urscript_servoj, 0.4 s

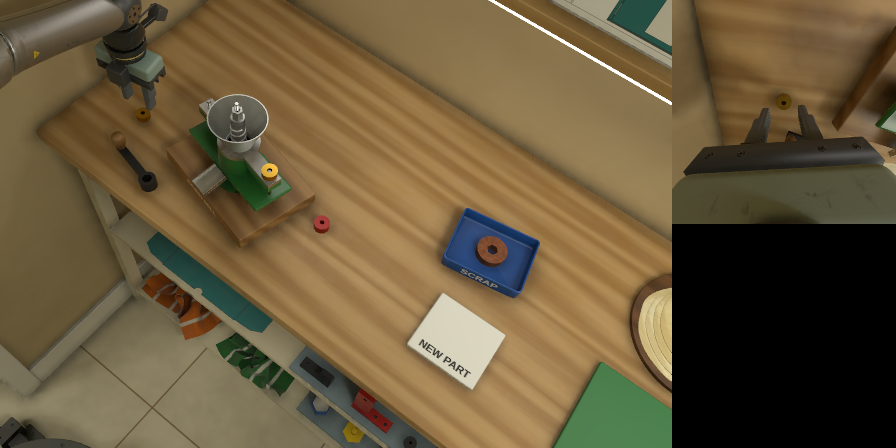R joints -30 66 -26 51 26 68 -2, 702 229 65, 0 0 -100, 18 -98 0, 40. Torso joints 577. Base. Camera 225 -476 1052, 44 23 -87, 60 -79 10
servoj([-0.5149, 1.1484, -0.4494, 0.8862, 0.4453, 1.1835, -0.0415])
rq_move(163)
set_torso([0.577])
set_base([0.000, 0.000, 0.0000])

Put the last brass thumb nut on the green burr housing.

servoj([-0.5120, 1.1790, -0.4392, 0.8915, 0.4487, 1.1468, -0.0425])
